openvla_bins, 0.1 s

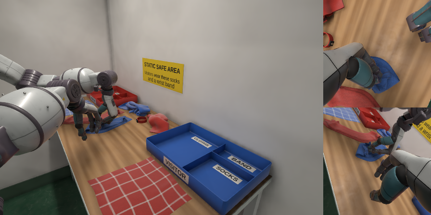R -323 111 781, -1 93 36, 24 -35 91, 44, tips 21 26 153, 30 90 155, 6 90 154. L -349 81 974, -69 67 28, -72 -66 -22, 0, tips 20 -50 153, 29 -60 154, 6 -63 154. Base. Camera 477, 1 -93 -36

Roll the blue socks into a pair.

128 128 128 128 128 128 95 128 128 128 128 128 128 128 128 128 130 130 129 128 127 130 0 128 128 128 128 128 128 128 128 128 128 128 128
